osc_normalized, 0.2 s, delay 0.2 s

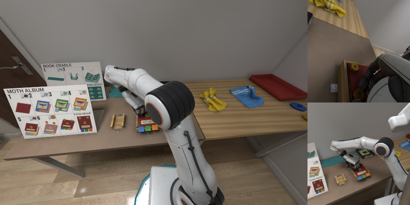R 477 274 56, 1 0 -100, -38 -93 -1, 14, tips 24 42 154, 25 91 156, 9 62 102, -14 57 90, -30 55 80. Base. Camera 23 163 594, 71 4 -70, 6 -100 0

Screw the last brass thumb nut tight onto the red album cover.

[0.001, -0.009, 0.003, -0.006, -0.006, 0.648, 0.80, 0.000, 0.000, 0.000, 0.000, 0.000, 0.000, 0.000, 0.000, 0.000, 0.000, 0.000, 0.000, 0.005, 0.005, 0.007, 0.000, 0.000, 0.000]
